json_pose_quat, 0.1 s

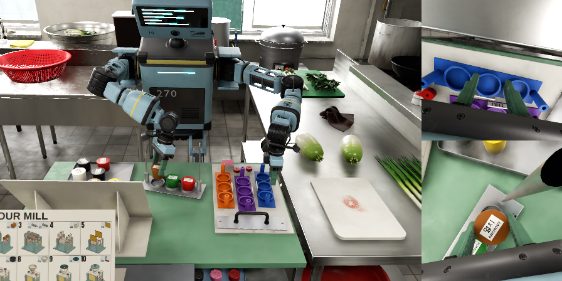R 496 -65 930, 14 -25 -96, -87 -50 0, 55. L 534 400 912, -1 0 -100, 100 -7 -1, 46. Base. Camera 1737 84 1733, -88 4 -47, 4 100 3
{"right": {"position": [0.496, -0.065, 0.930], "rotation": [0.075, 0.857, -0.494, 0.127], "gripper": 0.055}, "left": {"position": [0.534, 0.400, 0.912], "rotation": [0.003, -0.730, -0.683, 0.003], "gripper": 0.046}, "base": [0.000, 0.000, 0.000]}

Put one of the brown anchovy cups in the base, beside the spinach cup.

{"right": {"position": [0.496, -0.066, 0.927], "rotation": [0.074, 0.857, -0.494, 0.128], "gripper": 0.048}}
